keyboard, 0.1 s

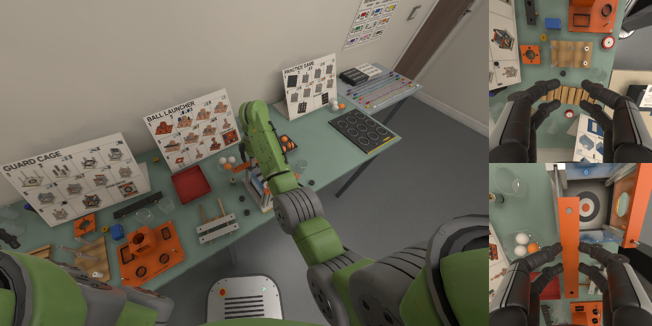R 28 637 459, 0 100 -1, 48 -1 -88, 20, tips 19 -18 146, 18 18 146, -18 18 146, -18 -18 146. L -626 546 86, 1 100 0, 52 0 -86, 30, tips 18 23 146, 18 -23 147, -18 -23 147, -18 23 146. Base. Camera 830, 0 81 58, 100 0 0

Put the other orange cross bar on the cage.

R> d17 f2 w15 q1 x15
